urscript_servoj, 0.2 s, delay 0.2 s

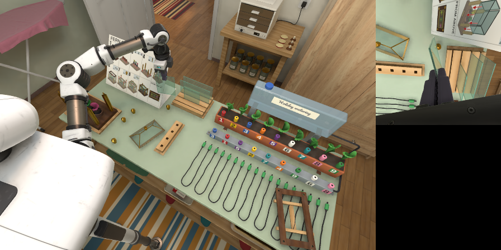R joints -36 113 85 82 -112 -97 36, 789 -81 248, 0 -1 -100, 100 8 0, 2. Torso joints 607. Base. Camera 118 -395 916, 54 15 -83, 29 -96 1
servoj([-0.6272, 1.9688, 1.4816, 1.4327, -1.9567, -1.6981, 0.6362])
rq_move(250)
set_torso([0.607])
set_base([0.000, 0.000, 0.0000])

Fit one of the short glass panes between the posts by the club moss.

servoj([-0.8715, 2.0079, 1.4214, 1.5220, -2.0075, -1.7277, 0.5246])
rq_move(255)
set_torso([0.608])
